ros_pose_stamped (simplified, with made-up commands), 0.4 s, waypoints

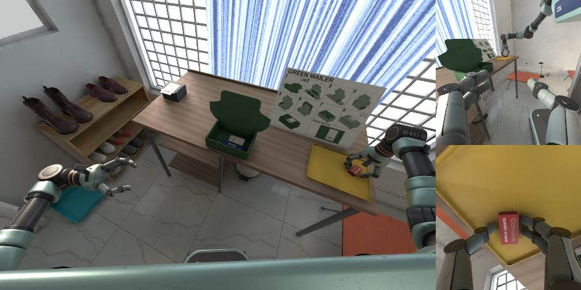R 457 -631 800, 1 0 -100, 85 52 1, 44, tips 0 -31 145, 12 29 146, -12 30 146. L 395 296 931, 2 -100 -4, -99 -1 -14, 66, tips 0 42 146, 12 -41 146, -12 -41 147. Base. Head -2 52. Camera 127 -3 1435, 61 -2 -79, -3 -100 0
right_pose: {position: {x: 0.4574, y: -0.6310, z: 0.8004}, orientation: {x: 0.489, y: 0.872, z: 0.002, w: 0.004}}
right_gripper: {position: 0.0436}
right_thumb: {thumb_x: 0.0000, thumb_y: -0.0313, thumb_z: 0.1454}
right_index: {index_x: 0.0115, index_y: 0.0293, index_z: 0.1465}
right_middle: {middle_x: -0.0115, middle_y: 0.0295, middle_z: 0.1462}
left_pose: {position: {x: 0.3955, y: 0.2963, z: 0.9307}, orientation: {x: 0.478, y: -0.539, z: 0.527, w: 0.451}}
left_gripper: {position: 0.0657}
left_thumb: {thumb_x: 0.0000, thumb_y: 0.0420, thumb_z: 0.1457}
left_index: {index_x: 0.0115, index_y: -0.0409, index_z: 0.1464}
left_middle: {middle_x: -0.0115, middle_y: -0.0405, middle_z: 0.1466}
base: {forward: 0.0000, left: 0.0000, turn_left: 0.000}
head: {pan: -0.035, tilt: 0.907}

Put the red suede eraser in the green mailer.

right_pose: {position: {x: 0.4572, y: -0.6308, z: 0.7992}, orientation: {x: 0.489, y: 0.872, z: 0.006, w: 0.001}}
right_gripper: {position: 0.0128}
right_thumb: {thumb_x: 0.0000, thumb_y: -0.0199, thumb_z: 0.1442}
right_index: {index_x: 0.0115, index_y: 0.0196, index_z: 0.1458}
right_middle: {middle_x: -0.0115, middle_y: 0.0201, middle_z: 0.1455}
left_pose: {position: {x: 0.3955, y: 0.2962, z: 0.9308}, orientation: {x: 0.478, y: -0.539, z: 0.527, w: 0.452}}
left_gripper: {position: 0.0663}
left_thumb: {thumb_x: 0.0000, thumb_y: 0.0421, thumb_z: 0.1452}
left_index: {index_x: 0.0115, index_y: -0.0405, index_z: 0.1464}
left_middle: {middle_x: -0.0115, middle_y: -0.0404, middle_z: 0.1466}
base: {forward: 0.0001, left: 0.0002, turn_left: 0.000}
head: {pan: -0.035, tilt: 0.909}
